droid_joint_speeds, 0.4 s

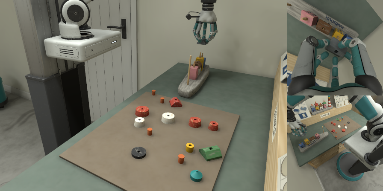R joints -42 44 70 -1 66 -22, 552 444 1040, 1 -1 -100, 42 91 0, 50, tips 0 -35 147, 26 -9 144, 21 29 147, -16 23 144, -27 -9 144. Torso joints 730. Base. Camera 741 -794 1292, -36 82 -44, 91 41 1

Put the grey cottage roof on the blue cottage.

[-0.17, 0.47, -0.57, 0.00, 0.11, -0.07, 0.77, 0.000, 0.000, 0.000, 0.000, 0.000, 0.000, 0.000, 0.000, 0.000, 0.000, 0.000, 0.000, 0.000, 0.000, 0.000, 0.000, 0.000, 0.000, 0.000]
